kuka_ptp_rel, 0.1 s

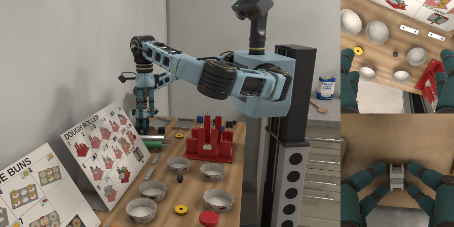R joints 79 49 -100 73 88 -70 -53, 539 -333 21, 0 0 -100, 21 98 0, 27, tips 19 -22 131, 19 22 131, -19 22 131, -19 -22 131. L joints 103 37 -84 88 100 -104 143, 503 161 303, 0 0 -100, 0 -100 0, 112, tips 19 66 131, 19 -66 131, -19 -66 131, -19 66 131. Torso joints 704. Base. Camera 484 1147 612, -6 -95 -32, -100 7 -2

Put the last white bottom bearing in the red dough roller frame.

R: GRIP(19.6)
L: PTP_REL {A1 0.52, A2 -0.30, A3 0.33, A4 -0.57, A5 0.31, A6 -0.69, A7 -0.11}
